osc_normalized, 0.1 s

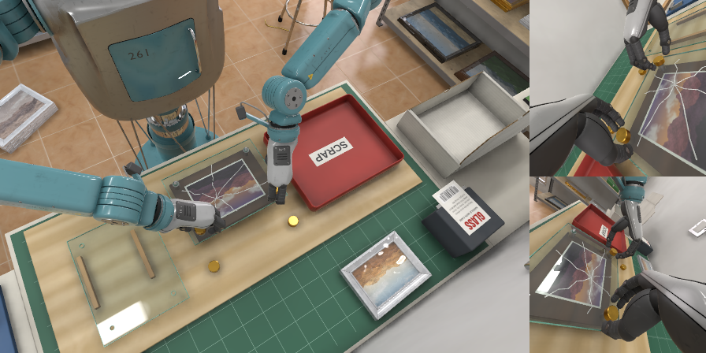R 528 -97 68, 0 -1 -100, 43 90 -1, 34, tips 15 22 125, 24 71 126, 6 71 126. L 525 93 67, 0 1 -100, -90 44 1, 33, tips 14 -23 124, 24 -71 125, 7 -71 125. Base. Camera 770 -130 768, -35 28 -89, 51 86 6

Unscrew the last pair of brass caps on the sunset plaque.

[0.000, 0.000, 0.000, 0.004, -0.004, -0.173, 0.27, 0.000, 0.000, 0.000, 0.000, 0.000, 0.000, 0.000, 0.000, 0.000, 0.000, 0.000, 0.000, -0.001, -0.002, -0.194, 0.30, 0.000, 0.000, 0.000, 0.000, 0.000, 0.000, 0.000, 0.000, 0.000, 0.000, 0.000, 0.000]
